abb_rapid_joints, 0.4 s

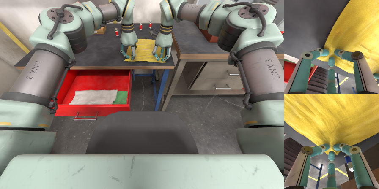R joints 104 14 -109 57 -102 102 -96, 627 -115 814, 0 1 -100, 26 -97 -1, 13, tips 0 -15 145, 12 7 144, -12 7 144. L joints 103 4 -109 44 -101 105 -26, 643 69 813, 0 -1 -100, 86 -50 0, 17, tips 0 17 145, 15 -9 144, -14 -8 144. Torso joints 161. Base. Head 0 55. Camera 97 0 1185, 57 0 -82, 0 -100 0
T_ROB_R: MoveAbsJ [104.4,13.6,-108.8,57.2,-101.6,102.2,-96.2], vmax, fine, tool0;
T_ROB_R: g_MoveTo 13.2;
T_ROB_R: Set_thumb [0.0,-15.3,145.0];
T_ROB_R: Set_index [12.4,7.1,144.2];
T_ROB_R: Set_middle [-12.2,7.0,144.1];
T_ROB_L: MoveAbsJ [102.7,4.1,-109.3,43.8,-100.9,104.7,-26.2], vmax, fine, tool0;
T_ROB_L: g_MoveTo 17.2;
T_ROB_L: Set_thumb [0.0,16.9,144.7];
T_ROB_L: Set_index [14.6,-8.6,144.2];
T_ROB_L: Set_middle [-13.7,-8.3,144.4];
Set_torso [160.6];
Set_base [0.0,0.0,0.0];
Set_head [-0.1,55.1];

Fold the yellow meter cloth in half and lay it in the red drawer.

T_ROB_R: MoveAbsJ [104.0,13.4,-108.9,57.1,-101.8,102.1,-96.1], vmax, fine, tool0;
T_ROB_R: g_MoveTo 0.0;
T_ROB_R: Set_thumb [0.0,-10.2,143.3];
T_ROB_R: Set_index [6.0,3.2,141.8];
T_ROB_R: Set_middle [-7.5,4.1,141.9];
T_ROB_L: MoveAbsJ [102.4,3.8,-109.4,43.6,-100.8,104.9,-26.3], vmax, fine, tool0;
T_ROB_L: g_MoveTo 4.3;
T_ROB_L: Set_thumb [0.0,10.4,142.8];
T_ROB_L: Set_index [8.6,-5.2,142.2];
T_ROB_L: Set_middle [-8.5,-4.3,142.1];
